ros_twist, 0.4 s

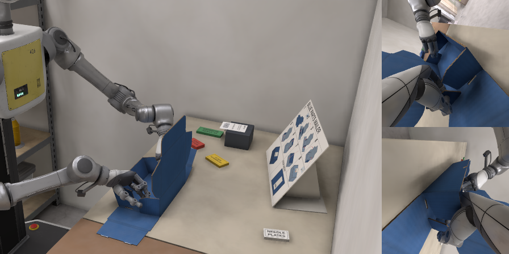R 653 -152 829, 84 -15 -51, 14 99 -6, 27, tips 14 25 134, 25 69 136, 7 67 136, -11 44 72. L 681 77 819, 51 0 -86, 0 100 0, 0, tips 18 -41 122, 20 -54 122, 7 -48 68, -11 -46 60. Base. Camera 1142 -1299 1696, -25 87 -43, 95 30 5

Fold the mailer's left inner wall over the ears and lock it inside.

right_twist: {linear: {x: 0.053, y: -0.004, z: -0.026}, angular: {x: 0.00, y: 0.00, z: 0.00}}
right_gripper: {position: 0.009}
right_thumb: {thumb_x: 0.002, thumb_y: 0.020, thumb_z: -0.001}
right_index: {index_x: 0.000, index_y: -0.018, index_z: 0.000}
right_middle: {middle_x: 0.000, middle_y: -0.019, middle_z: 0.000}
right_ring: {ring_x: 0.000, ring_y: 0.000, ring_z: 0.000}
left_twist: {linear: {x: 0.000, y: 0.000, z: 0.000}, angular: {x: 0.00, y: 0.00, z: 0.00}}
left_gripper: {position: 0.000}
left_thumb: {thumb_x: 0.000, thumb_y: 0.000, thumb_z: 0.000}
left_index: {index_x: 0.000, index_y: 0.000, index_z: 0.000}
left_middle: {middle_x: 0.000, middle_y: 0.000, middle_z: 0.000}
left_ring: {ring_x: 0.000, ring_y: 0.000, ring_z: 0.000}
cmd_vel: {linear: {x: 0.000, y: 0.000}, angular: {z: 0.000}}
